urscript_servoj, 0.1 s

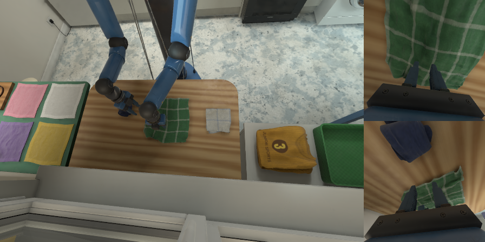R joints -6 6 103 17 -101 -61, 488 -108 215, 10 30 -95, -95 31 0, 40. L joints -20 28 69 0 -97 23, 568 39 188, -1 0 -100, -5 100 0, 30. Torso joints 673. Base. Camera 812 276 1028, -31 -14 -94, -8 99 -12
servoj([-0.1037, 0.1058, 1.7972, 0.3023, -1.7572, -1.0688]) # right
rq_move(147) # right
servoj([-0.3461, 0.4808, 1.2101, 0.0021, -1.6966, 0.3959]) # left
rq_move(173) # left
set_torso([0.673])
set_base([0.000, 0.000, 0.0000])

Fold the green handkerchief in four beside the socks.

servoj([-0.0748, 0.0916, 1.8171, 0.3276, -1.7447, -1.0569]) # right
servoj([-0.3605, 0.5002, 1.1757, 0.0008, -1.6770, 0.5406]) # left
rq_move(182) # left
